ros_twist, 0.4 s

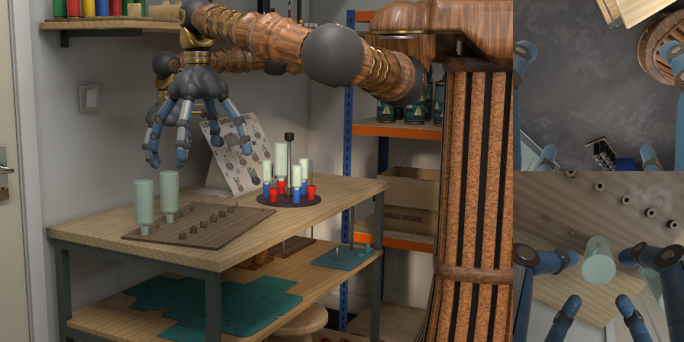R 768 7 1018, 0 0 -100, 45 89 0, 78, tips 0 -49 179, 49 0 179, 0 49 179, -49 0 179. L 503 447 1135, 0 0 -100, 0 -100 0, 195, tips 0 110 179, 110 0 179, 0 -110 179, -110 0 179. Base. Camera -25 1847 1357, 27 -95 -18, -96 -27 0

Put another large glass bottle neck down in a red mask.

right_twist: {linear: {x: -0.002, y: -0.001, z: -0.079}, angular: {x: 0.00, y: 0.00, z: 0.00}}
right_gripper: {position: 0.078}
right_thumb: {thumb_x: 0.000, thumb_y: 0.000, thumb_z: 0.000}
right_index: {index_x: 0.000, index_y: 0.000, index_z: 0.000}
right_middle: {middle_x: 0.000, middle_y: 0.000, middle_z: 0.000}
right_ring: {ring_x: 0.000, ring_y: 0.000, ring_z: 0.000}
left_twist: {linear: {x: 0.000, y: 0.000, z: 0.000}, angular: {x: 0.00, y: 0.00, z: 0.00}}
left_gripper: {position: 0.195}
left_thumb: {thumb_x: 0.000, thumb_y: 0.000, thumb_z: 0.000}
left_index: {index_x: 0.000, index_y: 0.000, index_z: 0.000}
left_middle: {middle_x: 0.000, middle_y: 0.000, middle_z: 0.000}
left_ring: {ring_x: 0.000, ring_y: 0.000, ring_z: 0.000}
cmd_vel: {linear: {x: 0.000, y: 0.000}, angular: {z: 0.000}}
